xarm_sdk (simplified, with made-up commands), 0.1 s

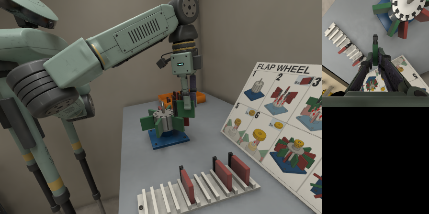R 623 -267 192, 0 -1 -100, 61 79 -1, 11. Base. Camera 464 -685 349, 16 93 -34, 97 -22 -14
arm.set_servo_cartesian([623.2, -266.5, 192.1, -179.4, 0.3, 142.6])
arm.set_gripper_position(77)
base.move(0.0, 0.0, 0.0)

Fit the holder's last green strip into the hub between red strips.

arm.set_servo_cartesian([635.3, -198.1, 195.2, -179.9, 0.1, 159.7])
arm.set_gripper_position(1)
base.move(0.1, 0.1, 0.0)
